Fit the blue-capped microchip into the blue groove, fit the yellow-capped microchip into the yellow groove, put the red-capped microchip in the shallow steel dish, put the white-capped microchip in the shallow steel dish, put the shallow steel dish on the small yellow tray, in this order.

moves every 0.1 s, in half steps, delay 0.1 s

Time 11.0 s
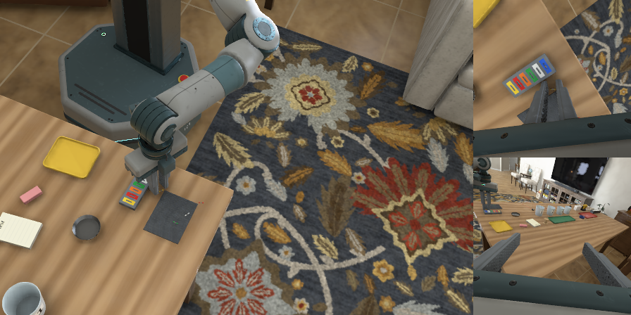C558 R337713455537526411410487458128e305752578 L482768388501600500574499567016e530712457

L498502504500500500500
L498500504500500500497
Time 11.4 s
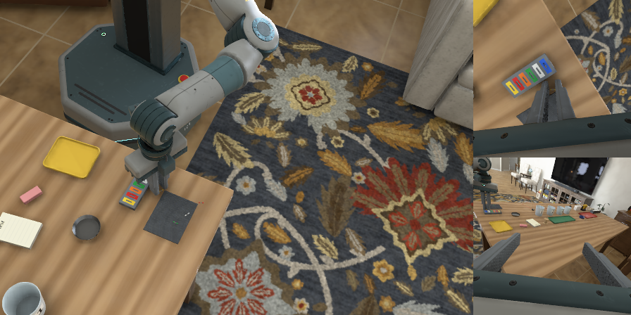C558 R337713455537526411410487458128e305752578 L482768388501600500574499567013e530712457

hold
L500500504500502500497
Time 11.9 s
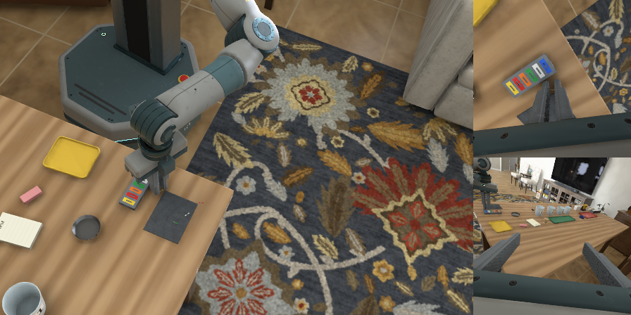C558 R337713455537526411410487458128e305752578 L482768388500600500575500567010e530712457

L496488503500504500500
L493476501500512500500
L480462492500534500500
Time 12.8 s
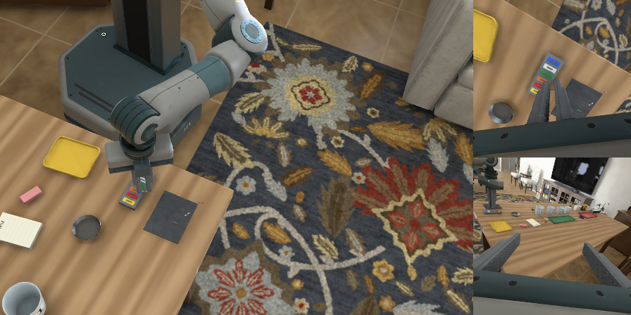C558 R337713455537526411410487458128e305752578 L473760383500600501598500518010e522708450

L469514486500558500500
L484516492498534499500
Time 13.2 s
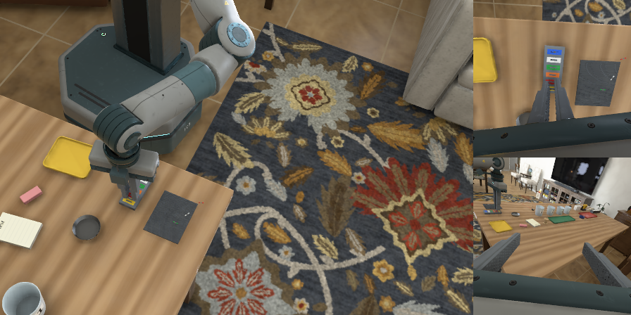C558 R337713455537526411410487458128e305752577 L467763379501600501598499480010e516708447

L499502502499500502500
L499498502
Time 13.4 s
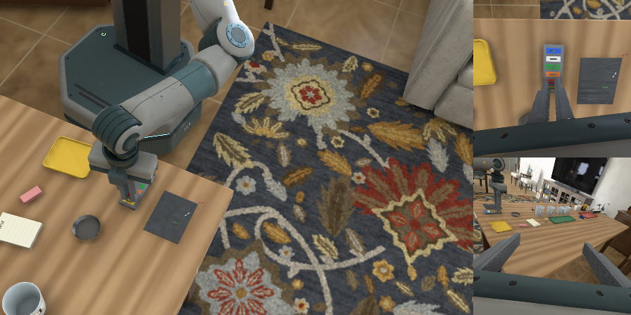C558 R337713455537526411410487458128e305752577 L466764379501600500597499477010e516708447

hold
hold
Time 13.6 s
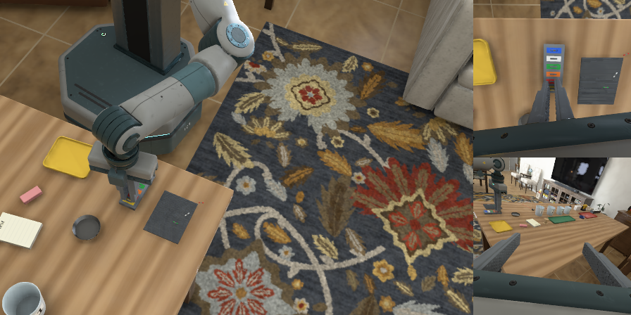C558 R337713455537526411410487458128e305752578 L466764379500600500597500477010e516708447

L498500504
L498504504
L498506504
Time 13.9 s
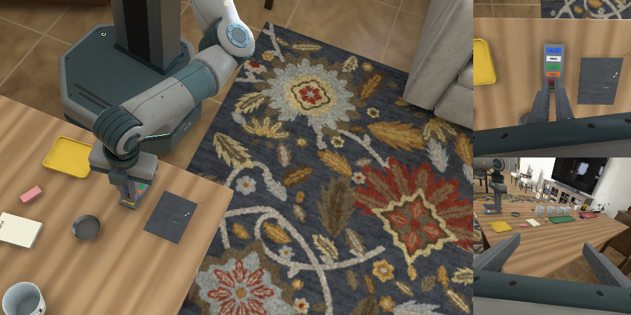C558 R337713455537526411410487458128e305752578 L466764379500600500597500478010e516708447

hold
L501502503
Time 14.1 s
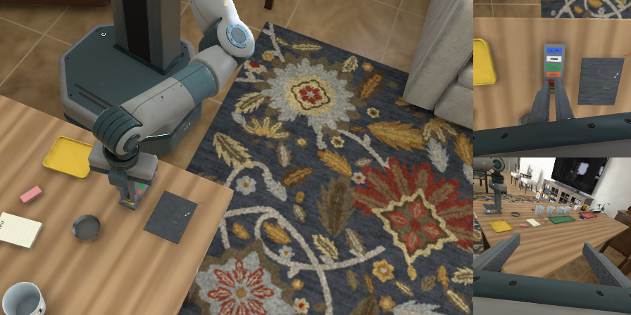C558 R337713455537526411410487458128e305752578 L466764379500600500597500478010e516708447

L501500503498500499505
hold
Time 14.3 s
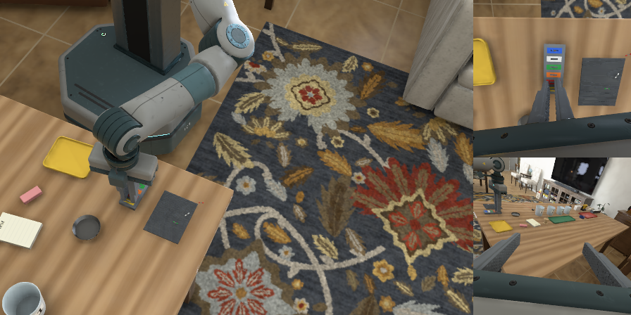C558 R337713455537526411410487458128e305752578 L466765379500600500597500478010e516709447

hold
hold
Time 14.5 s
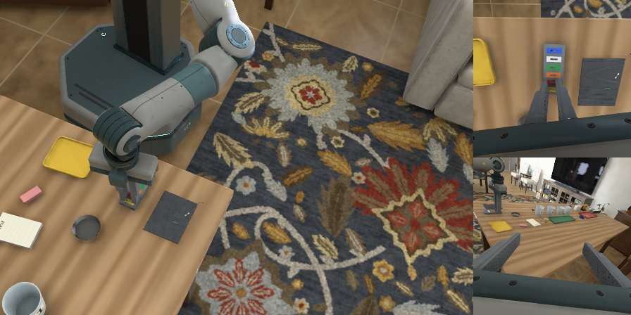C558 R337713455537526411410487458128e305752578 L466765379500600500597500478015e516709448

L504482502500504500494
L514468503500512500500
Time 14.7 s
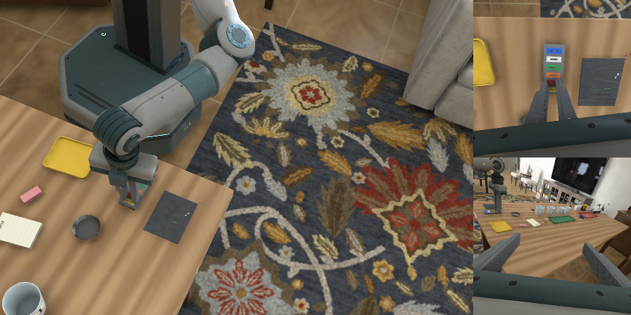C558 R337713455537526411410487458128e305752578 L466765379501600500597499477009e516709448

L539454503500538500500
L569450502500566500500
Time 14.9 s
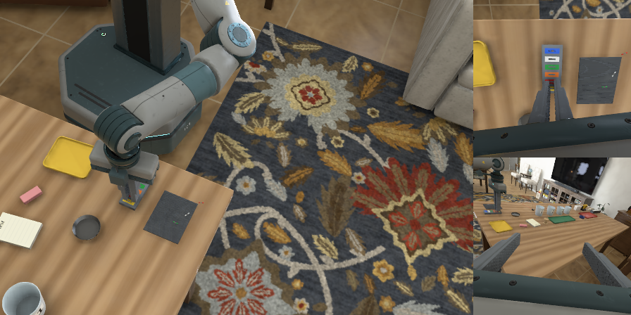C558 R337713455537526411410487458128e305752578 L467763379501600500597499474009e517708447

L600458503500594500500
L621470502502610501500
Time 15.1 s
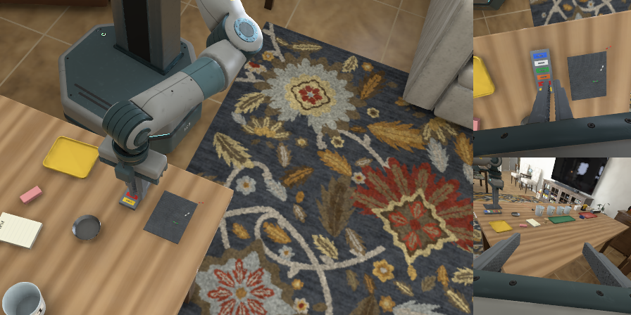C558 R337713455537526411410487458128e305752578 L473759379501600500590499456009e520705448

L631488504502618501500
L634504503500622500500
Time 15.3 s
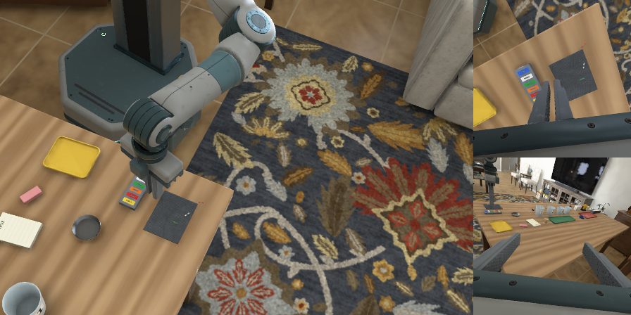C558 R337713455537526411410487458128e305752578 L486757379500600500566500425009e530700452

L627520503500618500500
L614534501500608500500
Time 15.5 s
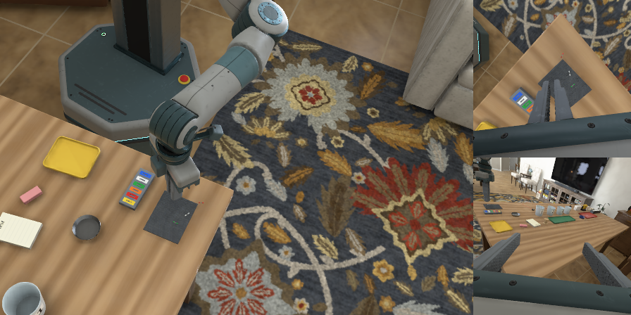C558 R337713455537526411410487458128e305752578 L494757379500600500544500410009e533698453

L587540503500582500500
L555538502500554500500
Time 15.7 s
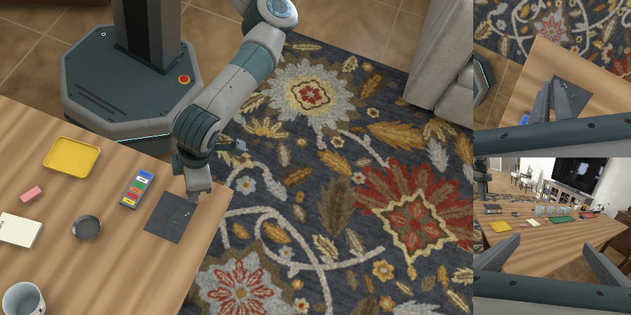C558 R337713455537526411410487458128e305752578 L505761379500600500511500401009e539696457

L528530503
L512520502498512499500
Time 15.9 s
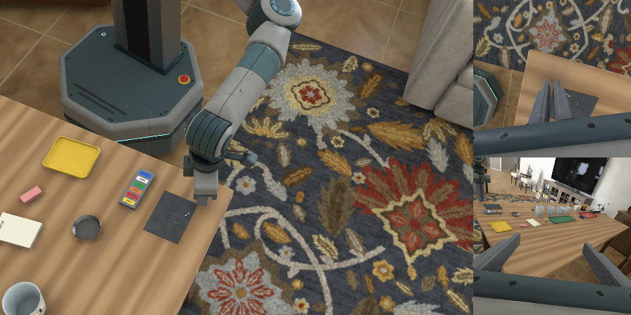C558 R337713455537526411410487458128e305752578 L508764379500600500501500400009e540696458

hold
hold
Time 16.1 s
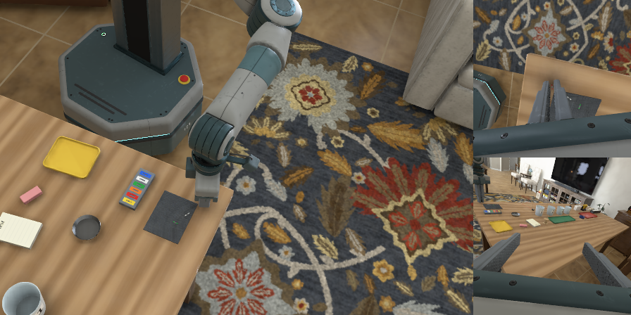C558 R337713455537526411410487458128e305752578 L509766379500600500498500400009e541696458

hold
hold
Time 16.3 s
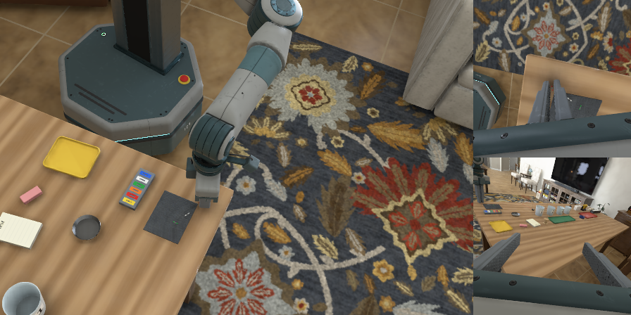C558 R337713455537526411410487458128e305752578 L509766379500600500498500400009e541696459

L498502504
L497506505
L497508505
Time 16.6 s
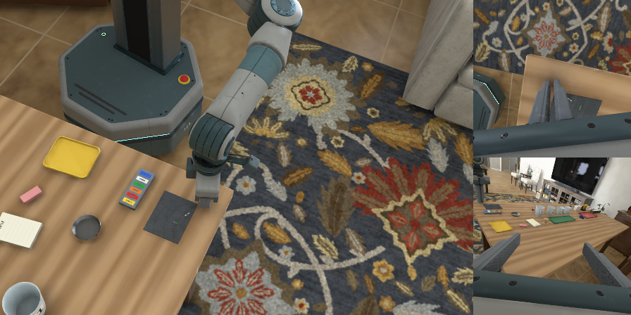C558 R337713455537526411410487458128e305752578 L509766379500600500498500400009e541696459

L498506504
L499504502
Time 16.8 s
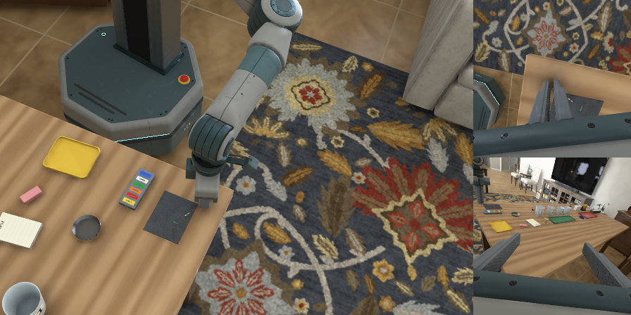C558 R337713455537526411410487458128e305752578 L509767380500600500498500400009e541697459

L499504502
hold
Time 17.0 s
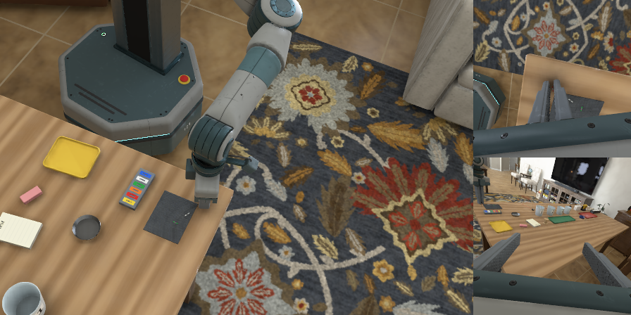C558 R337713455537526411410487458128e305752578 L508768380500600500498500400009e541697459

hold
L501500503500498500491
hold
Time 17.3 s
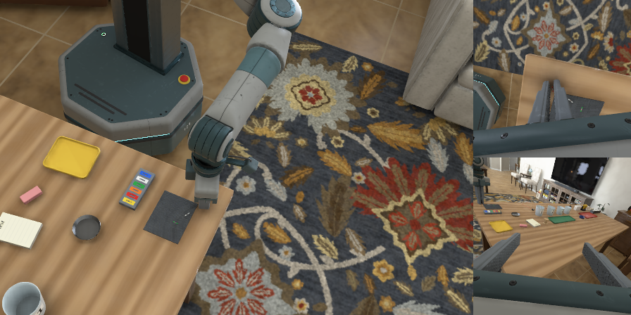C558 R337713455537526411410487458128e305752578 L508768380500600500498500400009e541697459

hold
hold
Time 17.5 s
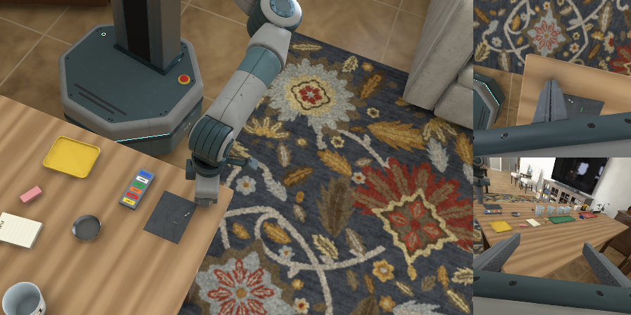C558 R337713455537526411410487458128e305752578 L509768380500600500499500400001e541697459

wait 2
L493486501498502499500
L483474498496508498500
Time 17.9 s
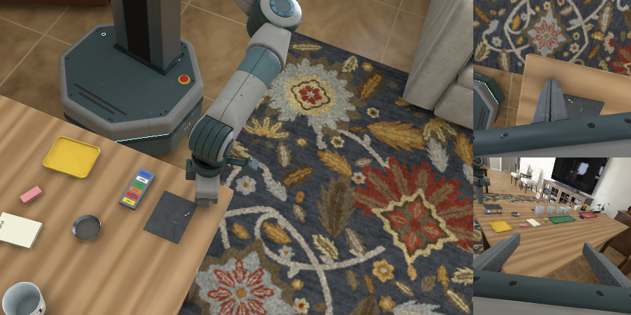C558 R337713455537526411410487458128e305752578 L508768380500600500499500400001e541697459

L455460490491522495500
L428452482484540492500
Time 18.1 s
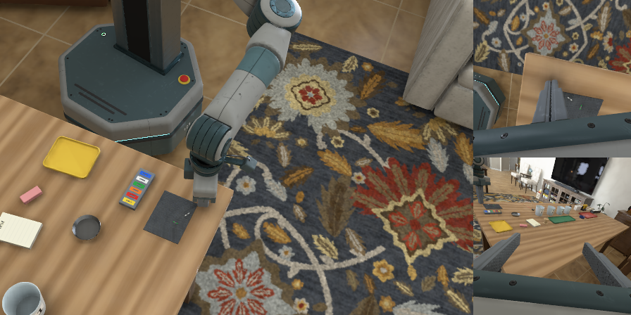C558 R337713454537526411410487458128e305752578 L507766379501600499497499400001e540697458

L395456472478558486500e458514473
L374462465475570483500e442520465
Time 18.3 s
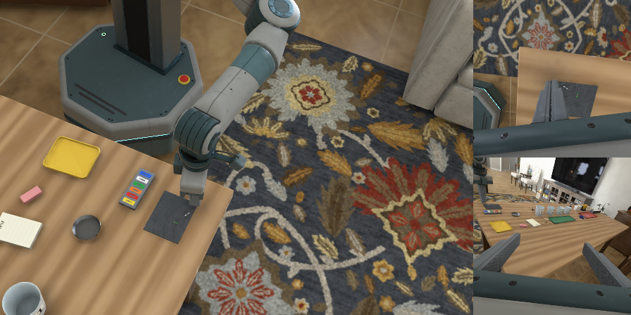C558 R337713455537526411410487458128e305752578 L501763378503600495485495401001e539697457

L358472461473576479500e427530459
L352478459475576475500e415526455
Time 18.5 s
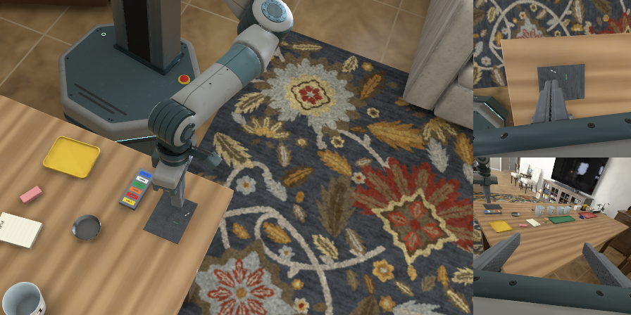C558 R337713455537526411410487458128e305752578 L488760373506599484460488409001e533699453

L350486459475576471500
L349490457477574467500
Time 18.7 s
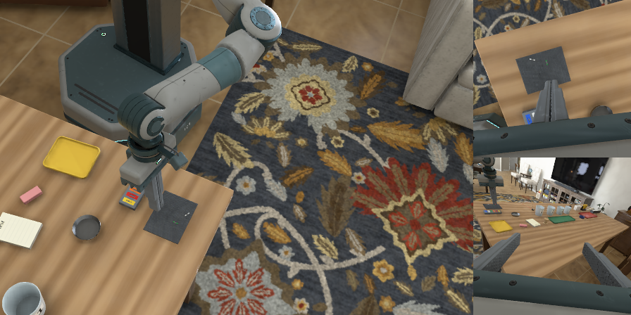C558 R337713455537526411410487458128e305752578 L479759371509597478446486417001e530700452

L351496460476572465500
L358500461478570464500
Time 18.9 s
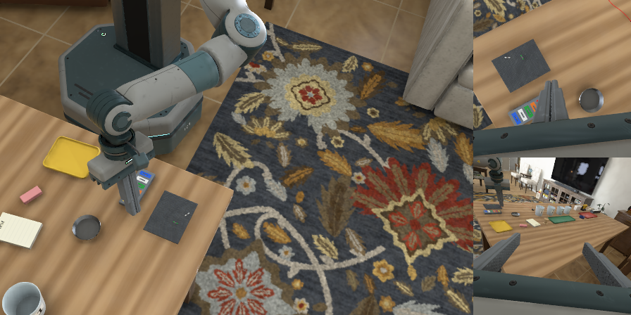C558 R337713455537526411410487458128e305752577 L467758367512595470428487431001e522702448

L377506467480562465500
L401510473485552469500
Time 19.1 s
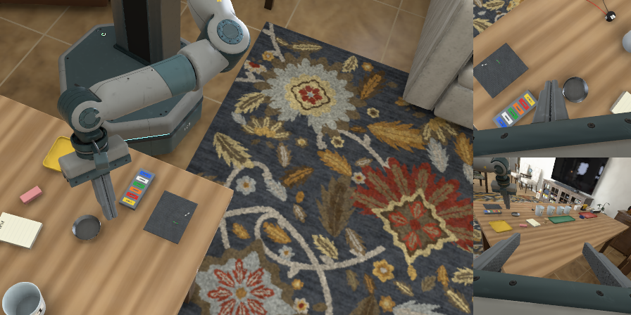C558 R337713455537526411410487458128e305752577 L455759364515591462415492447001e513703444

L434510483489534478500
L462510491
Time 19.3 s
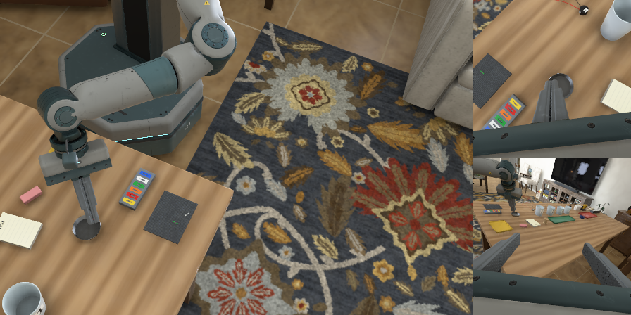C558 R337713455537526411410487458128e305752578 L447760361517588456408498460001e506704442

hold
L493502501
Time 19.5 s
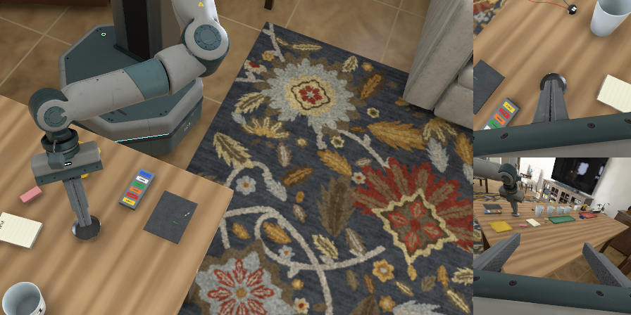C558 R337713455537526411410487458128e305752578 L445761361518587453406500465001e503704441

hold
hold
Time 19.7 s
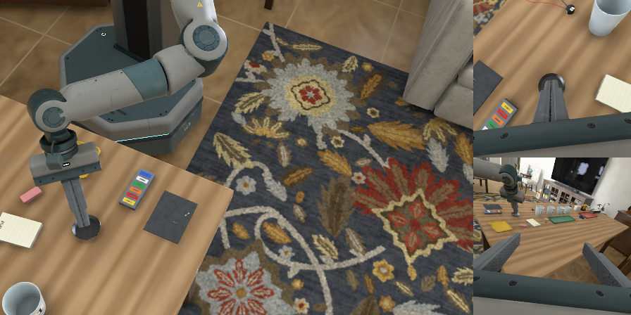C558 R337713455537526411410487458128e305752578 L444761360518587453406500465001e502705441

hold
L503506504
L504514505500502500500
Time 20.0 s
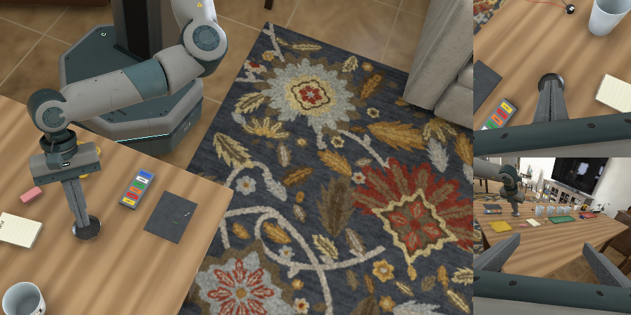C558 R337713455537526411410487458128e305752578 L444761360518587453406500465001e502705441

L504520505
L503518504
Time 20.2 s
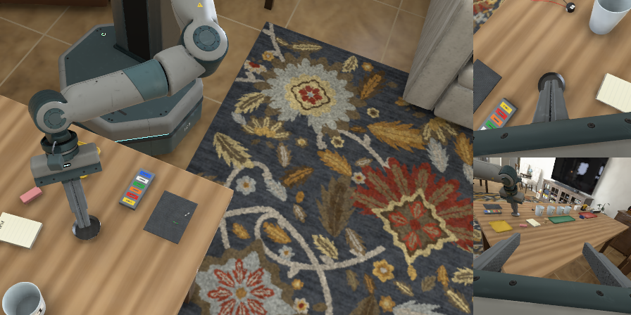C558 R337713455537526411410487458128e305752578 L444763361518587453406500465001e502705441

L501514503
L501508503
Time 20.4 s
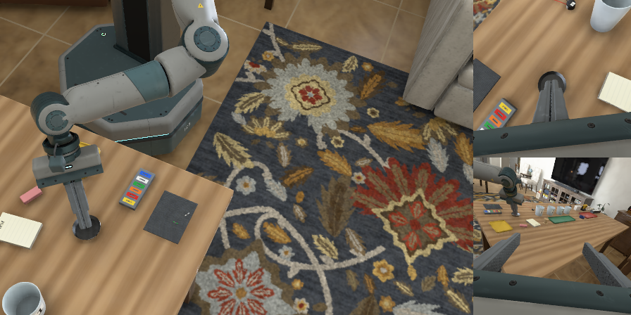C558 R337713455537526411410487458128e305752578 L445764361517587453406500466001e502706442

hold
L501500503499500502510
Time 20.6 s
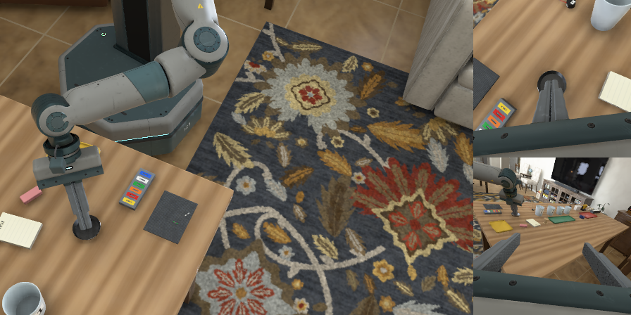C558 R337713455537526411410487458128e305752578 L445765361517587453406500466001e502706442

L501498503499500502508
hold
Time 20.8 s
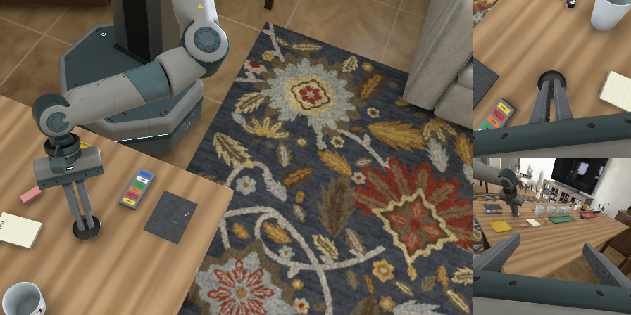C558 R337713455537526411410487458128e305752578 L445766361517587453406500466010e503706442

hold
hold
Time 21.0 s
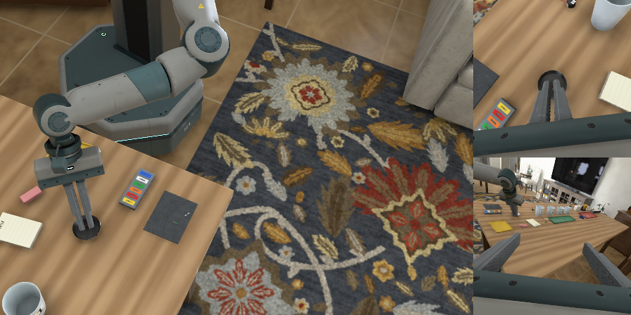C558 R337713455537526411410487458128e305752578 L445766361517587453406499466007e503707442

hold
L505484503500498500503
L513472505500490504500
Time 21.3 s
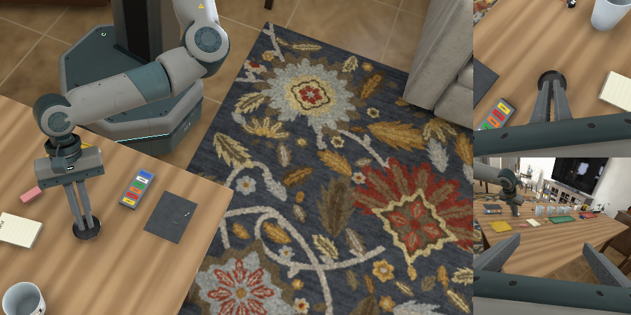C558 R337713455537526411410487458128e305752578 L445766361517587453406499466008e503707442

L534460509502470517500
L556458514507448531500
